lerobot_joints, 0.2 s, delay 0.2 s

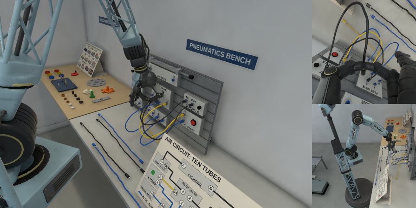R joints 47 18 34 126 -41 27 -67, 603 -206 315, 25 -20 -95, 9 98 -18, 0, tips 0 -12 160, 30 94 176, 0 8 162, -30 95 176. Torso joints 603. Base. Camera -202 -471 769, 84 25 -49, 31 -95 5
{"j1.pos": 47.4, "j2.pos": 18.5, "j3.pos": 34.0, "j4.pos": 125.8, "j5.pos": -40.9, "j6.pos": 26.8, "j7.pos": -67.4, "grip.pos": 0, "thumb_x.pos": 0.0, "thumb_y.pos": -11.7, "thumb_z.pos": 159.8, "index_x.pos": 30.3, "index_y.pos": 94.4, "index_z.pos": 176.3, "middle_x.pos": 0.0, "middle_y.pos": 8.1, "middle_z.pos": 161.9, "ring_x.pos": -30.3, "ring_y.pos": 94.7, "ring_z.pos": 176.2, "t1.pos": 602.8, "forward.pos": 0.0, "left.pos": 0.0, "turn_left.pos": 0.0}

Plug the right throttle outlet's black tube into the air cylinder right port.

{"j1.pos": 32.4, "j2.pos": 22.5, "j3.pos": 24.9, "j4.pos": 112.9, "j5.pos": -46.3, "j6.pos": 40.8, "j7.pos": -42.0, "grip.pos": 0, "thumb_x.pos": 0.0, "thumb_y.pos": 6.8, "thumb_z.pos": 146.4, "index_x.pos": 30.3, "index_y.pos": 95.0, "index_z.pos": 176.5, "middle_x.pos": 0.0, "middle_y.pos": -20.6, "middle_z.pos": 139.8, "ring_x.pos": -30.3, "ring_y.pos": 94.6, "ring_z.pos": 176.3, "t1.pos": 602.8, "forward.pos": 0.0, "left.pos": 0.0, "turn_left.pos": 0.0}
